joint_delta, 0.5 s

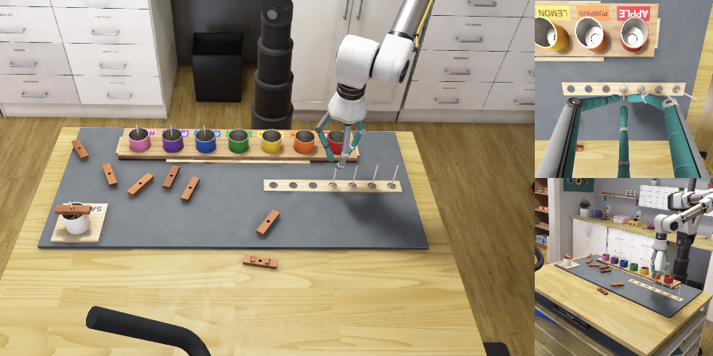R joints 103 5 114 101 -98 -63 -88, 302 -574 970, 0 0 -100, 97 -24 0, 17, tips 0 -15 200, 13 7 199, -13 7 200. Torso joints 458. Base. Camera 334 -1473 1818, -15 67 -72, 97 26 3

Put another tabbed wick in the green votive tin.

R473510522486526516494488t500507500i496498500m506496500 B500500500
